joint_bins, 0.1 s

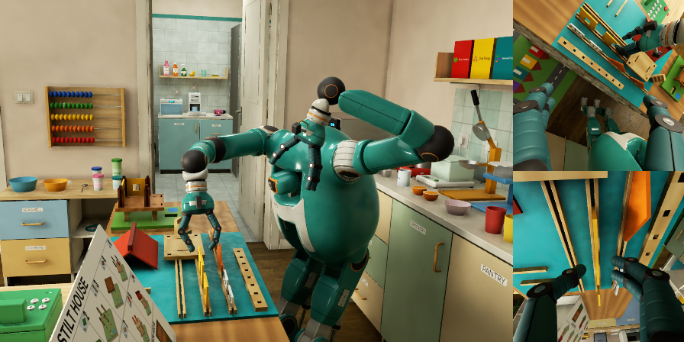R joints 110 9 -68 44 -87 74 78, 569 187 102, 8 34 -94, -93 36 5, 35, tips 0 -27 146, 12 25 147, -12 25 147. L joints 131 113 -76 122 -58 89 -35, 366 318 317, 30 -23 -92, 16 -94 29, 126, tips 0 75 145, 12 -73 147, -12 -73 147. Torso joints 443. Base. Camera 1113 1270 578, -54 -81 -21, -84 55 3

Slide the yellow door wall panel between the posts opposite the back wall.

127 126 127 126 127 126 127 52 128 130 128 128 126 128 128 126 128 128 128 128 128 128 128 128 255 128 128 128 128 128 128 128 128 128 128 128 128 128
